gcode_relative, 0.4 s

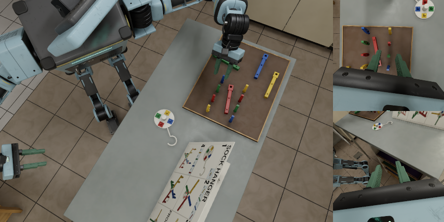R 458 -314 171, 11 81 -58, 99 -13 0, 37. L 445 444 166, 33 -32 -89, -88 -45 -16, 38. Base. Camera 846 37 1058, -36 14 -92, 43 90 -4

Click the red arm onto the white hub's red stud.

T2 G91 G1 X15.2 Y29.1 Z-1.6 A7.5 B8.5 C11.7 S35.3
